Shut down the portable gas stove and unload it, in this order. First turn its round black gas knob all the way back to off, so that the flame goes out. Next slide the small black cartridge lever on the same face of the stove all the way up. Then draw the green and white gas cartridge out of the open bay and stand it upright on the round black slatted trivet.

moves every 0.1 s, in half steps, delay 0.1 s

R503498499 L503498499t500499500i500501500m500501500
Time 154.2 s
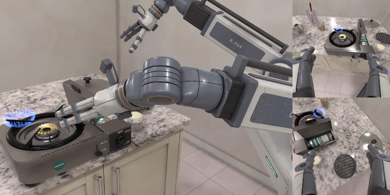C524 R486561516434575492474487596126t500425646i512574647m488574647e545526508 L473572386438551560572504570127t500575645i512426647m488426647e534547355

L500510504498506508500t500491500i500509500m500509500
L493530512493518519500t500488500i500512500m500512500
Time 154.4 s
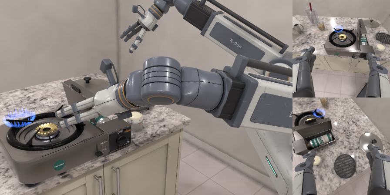C524 R486561516434575492474487596126t500425646i512574647m488574647e545526508 L473572386438551560572505570127t500574646i512427647m488427647e534547355

L491544520491524527500t500489500i500511500m500511500
L491548523490526529500t500492500i500511500m500511500
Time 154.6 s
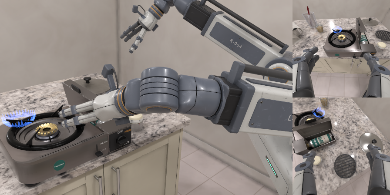C524 R486561516434575492474487596126t500425646i512574647m488574647e545526508 L472576388439548563576512564112t500565646i512436647m488436647e533550355

L495546525489526531500t500494500i500511500m500511500
L497546526488524532500t500494500i500511500m500511500
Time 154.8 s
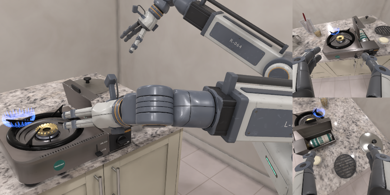C524 R486561516434575492474487596126t500425646i512574647m488574647e545526508 L471581390440544567579522557101t500560646i512442647m488442647e532556355

L501544526490524533500t500494500i500511500m500511500
L503544527490524533500t500493500i500511500m500511500
